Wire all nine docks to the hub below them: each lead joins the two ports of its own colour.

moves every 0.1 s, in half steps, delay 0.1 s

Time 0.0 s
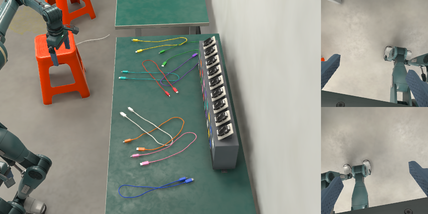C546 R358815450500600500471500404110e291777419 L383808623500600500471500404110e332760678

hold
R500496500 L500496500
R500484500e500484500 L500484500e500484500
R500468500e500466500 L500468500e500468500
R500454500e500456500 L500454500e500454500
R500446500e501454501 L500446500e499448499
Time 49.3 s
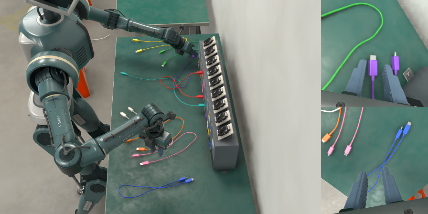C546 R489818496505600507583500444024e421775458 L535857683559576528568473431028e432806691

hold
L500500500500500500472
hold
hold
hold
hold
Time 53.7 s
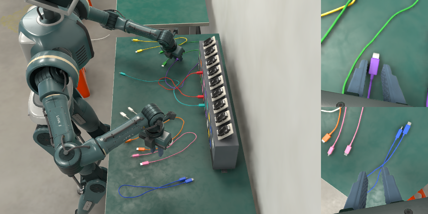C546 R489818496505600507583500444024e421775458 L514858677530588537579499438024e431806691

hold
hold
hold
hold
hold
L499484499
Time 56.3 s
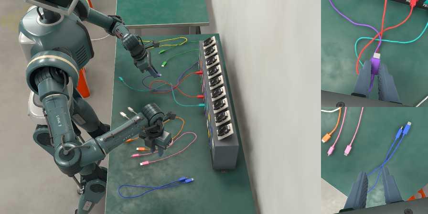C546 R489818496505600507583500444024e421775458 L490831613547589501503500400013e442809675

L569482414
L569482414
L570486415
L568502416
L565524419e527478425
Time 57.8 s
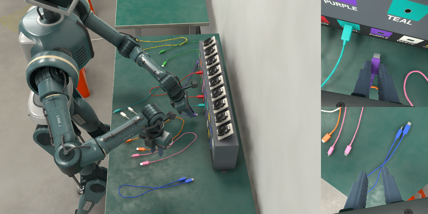C546 R489818496505600507583500444024e421775458 L525850572547588500502499400013e457803633

L513500501
L524498500
L534498501
L538498502
L533498502499500499500
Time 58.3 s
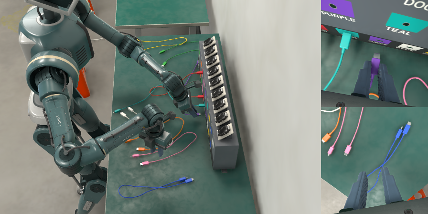C546 R489818496505600507583500444024e421775458 L531850572547588500502499400013e458799630

L523500502
L517502499
L517500499
L521500500500500497500
L528500501500500494500
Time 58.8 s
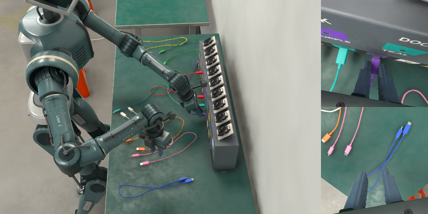C546 R489818496505600507583500444024e421775458 L535850572546589500502499400013e459796627

L533500502500500492500
L533500502
L534500504500500492500
L531500504
L520500502498500493500
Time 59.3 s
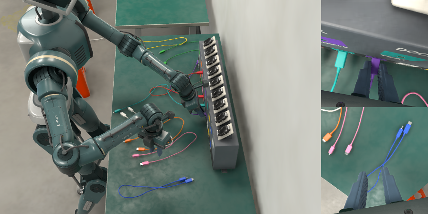C546 R489818496505600507583500444024e421775458 L537850572546589500502499400013e460795625

L507500501497500497500
L504500501499500499500
hold
hold
hold
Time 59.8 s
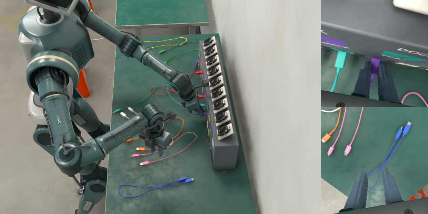C546 R489818496505600507583500444024e421775458 L537850572546589500502498400013e460796626

hold
hold
hold
hold
hold
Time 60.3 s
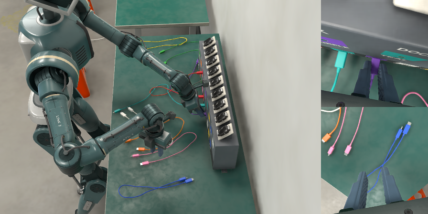C546 R489818496505600507583500444024e421775458 L537850572546589500502498400013e460796626

hold
hold
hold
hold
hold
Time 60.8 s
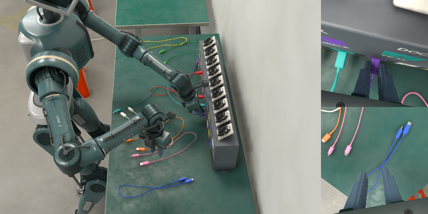C546 R489818496505600507583500444024e421775458 L537850572546589500502498400013e460796626

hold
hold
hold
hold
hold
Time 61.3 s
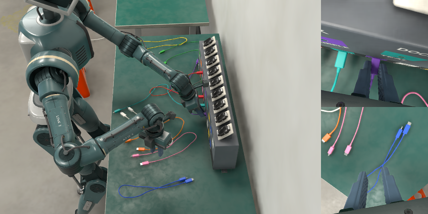C546 R489818496505600507583500444024e421775458 L537850572546589500502498400013e460796626

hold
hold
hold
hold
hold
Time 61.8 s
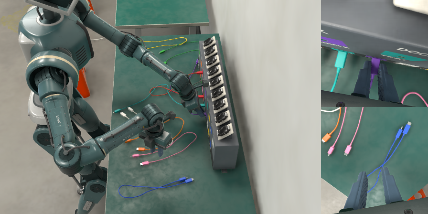C546 R489818496505600507583500444024e421775458 L537850572546589500502498400013e460796626

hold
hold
L504500501500500497511
hold
hold
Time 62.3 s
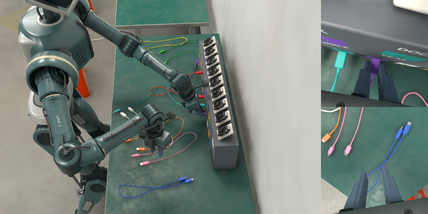C546 R489818496505600507583500444024e421775458 L537850572547588500502498400019e460796627

hold
hold
L494488500
L484474499
L469460502500508500500
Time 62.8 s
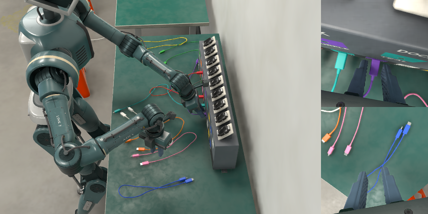C546 R489818496505600507583500444024e421775458 L536849572548588500502498400024e460797628

L453454504501518501497e502514555
L448468507501528501500
L452490508501536501500
L455504508500540503500
L455504508499540501500
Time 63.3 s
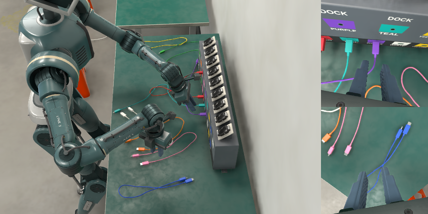C546 R489818496505600507583500444024e421775458 L525841574546588490480499402021e458802643

L455502508500538500500
L455504508500540500500
L456502507499540501500
L455504508500540503500
L454504507501538501500
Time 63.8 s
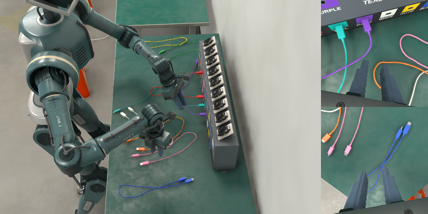C546 R489818496505600507583500444024e421775458 L513842576539588473447498415021e455805656

L455504508500538500500e492494541
L456502507500538500500
L458502508500538500500
L462502506501534501500
L468502506500528503500
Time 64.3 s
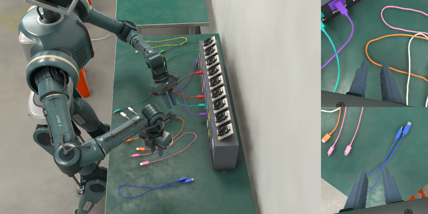C546 R489818496505600507583500444024e421775458 L501842578529588462421499439021e452804666

L468502506499528501500
L464504508500532500500
L458502508500536500500
L455502508500538500500
L455502508500540500500
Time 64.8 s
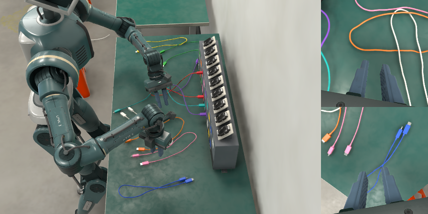C546 R489818496505600507583500444024e421775458 L491843579516588456407499464021e451803672

L455502508500540500500
L455502508500540500500
L455502508501538501500
L459502506501534501500
L466502508499530501500
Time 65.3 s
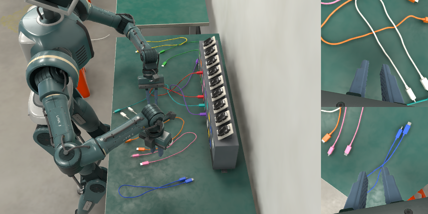C546 R489818496505600507583500444024e421775458 L479843581500588453400500499021e450801676

L466502508499530501500
L462502506500532500500
L459502506500534500500
L455502508500538500500
L454502510500540500500
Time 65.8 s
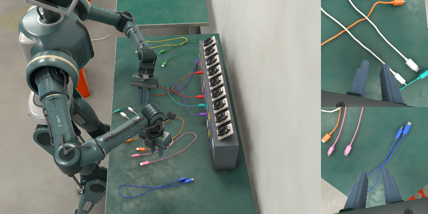C546 R489818496505600507583500444024e421775458 L470844583487588455404500528021e449800678

L454502510500540500500
L454502507500538500500
L452502508500538500500
L452502508500540500500
L452500508501540501500
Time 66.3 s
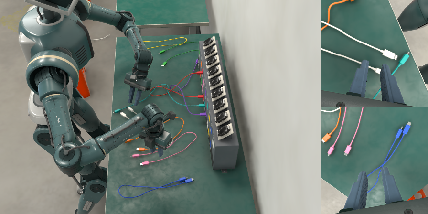C546 R489818496505600507583500444024e421775458 L457845586472588462420500560021e450799678

L454500507499538501500
L452502508499538501500
L454502510500538500500
L456502507500538500500
L469514505500526500500
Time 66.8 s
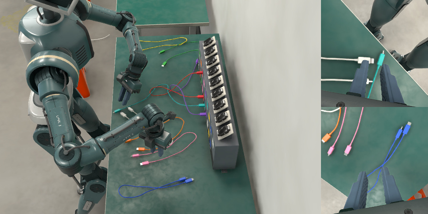C546 R489818496505600507583500444024e421775458 L445845588461588474445501584021e452799675

L483526504500514500500
L493520502
L497508500
L500500500500500500500
hold
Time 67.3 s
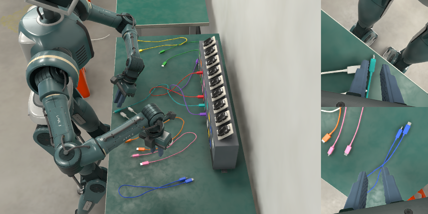C546 R489818496505600507583500444024e421775458 L441848588458588477454501589021e451801674

L503500500500500500487
L509510505500498500500
L516520509500496500500
L521530513499494501500
L520536510499494501500
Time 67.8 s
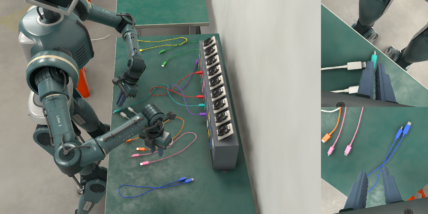C546 R489818496505600507583500444024e421775458 L444852590458588476452501588005e450801676

L513534506500496500500
L504528501500498500525
L500516500
hold
hold
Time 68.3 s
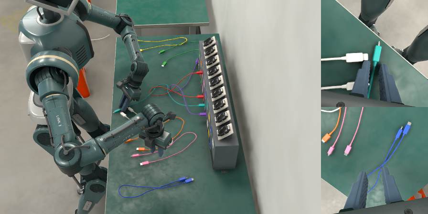C546 R489818496505600507583500444024e421774458 L446858590459588475450501587025e448803676

hold
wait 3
L500500500500500500485
hold
hold
hold
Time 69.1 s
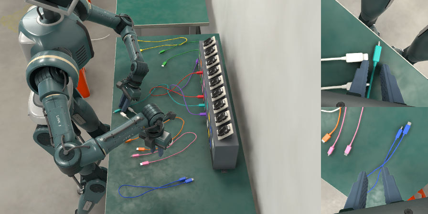C546 R489818496505600507583500444024e421775458 L446858590459588475450501587015e448803676

L497500497
L488500492
L481500488
L477500487
L481502491e504500496
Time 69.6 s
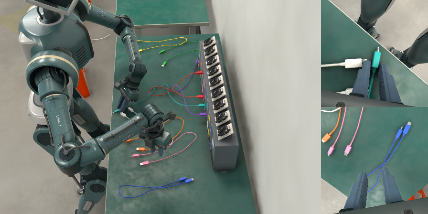C546 R489818496505600507583500444024e421774458 L443858588459588475450501587015e448804675

L488502495
hold
hold
L500502500500500500485
hold
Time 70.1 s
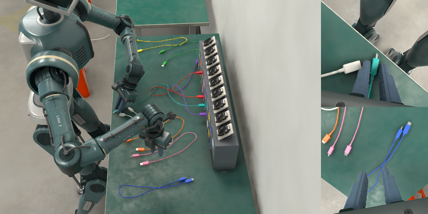C546 R489818496505600507583500444024e421775458 L441858588459588475450501587010e448803675

hold
hold
hold
hold
L500484500
L503464500501498499500
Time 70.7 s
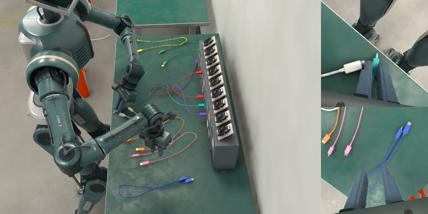C546 R489818496505600507583500444024e421775458 L441857588459588475450501587009e449803675

L513442498501492499500
L525432496500486500500
L541448494499476501500
L555472490500466500500
L562488488500460500500
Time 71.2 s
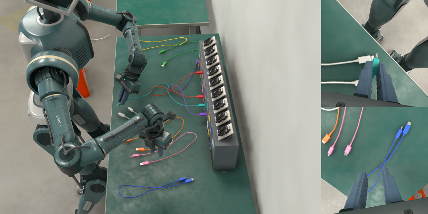C546 R489818496505600507583500444024e421775458 L449844587464588469436501577009e451799677

L566492489500460500500
L563494492500460500500
L562492491500460500500
L560490490500460500500
L559492488500462500500
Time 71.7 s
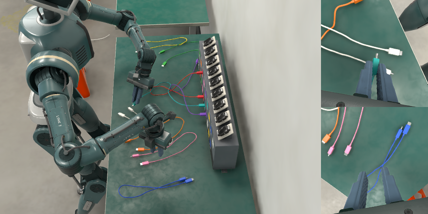C546 R489818496505600507583500444024e421775458 L466842584476588458413500549009e452798677

L558492490501462499500
L555492490501462499500
L553490491499460499500
L552490490499460499500
L551492492500460500500
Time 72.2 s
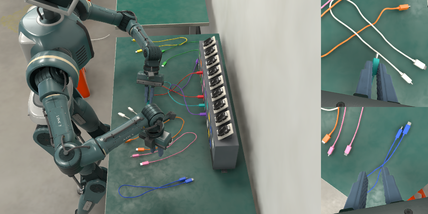C546 R489818496505600507583500444024e421775458 L480840582493588452401500516009e453798676

L549492490501462499500
L549492490501462499500
L546492490500460500500
L545490489500460500500
L542492489500462500500
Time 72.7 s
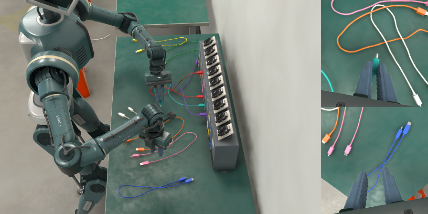C546 R489818496505600507583500444024e421775458 L492838579509588453402500480009e454798671

L542490489500462500500
L539492492500460500500
L538492491500460497500
L538492491500460497500
L535490491500462500500
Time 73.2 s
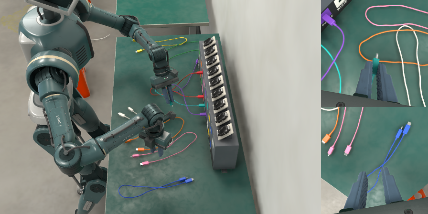C546 R489818496505600507583500444024e421775458 L503835577525588459415500447009e456799665

L535490491500462500500
L531492490500460500500
L531492490500460500500
L528490490500462500500
L528490490501462499500
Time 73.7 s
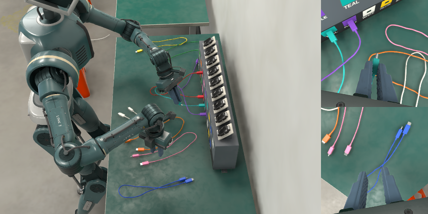C546 R489818496505600507583500444024e421775458 L511833574537588470439499421009e459799656

L525492490501460499500
L523492489500460500500
L522490487499462499500
L521490489499462499500e509488460
L518492489500460500500
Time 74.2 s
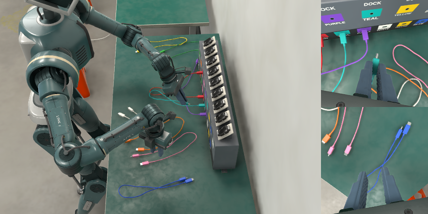C546 R489818496505600507583500444024e421775458 L518831571545588485470499405009e461798645

L519492488500460500500
L519492488499462499500
L522496490499466499500
L527510494500478500500
L527518497500490500500
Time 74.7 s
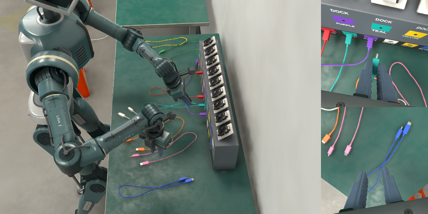C546 R489818496505600507583500444024e421775458 L523830569548588499501499400009e462795634

L517514499
L506504500
hold
hold
L511500502
L523500502500498500500
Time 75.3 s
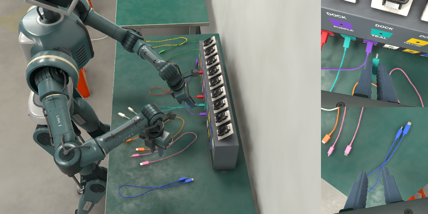C546 R489818496505600507583500444024e421775458 L526832569548588499502498400009e462794632

L534498501
L538498499
L533500500
L523500499
L517502499
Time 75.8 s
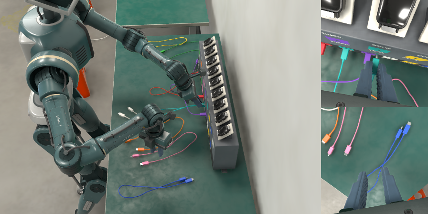C546 R489818496505600507583500444024e421775458 L534832569548588500503499400009e463790628

L516500501
L521500503501500496500
L530500503
L533502502500500492500
L536502502
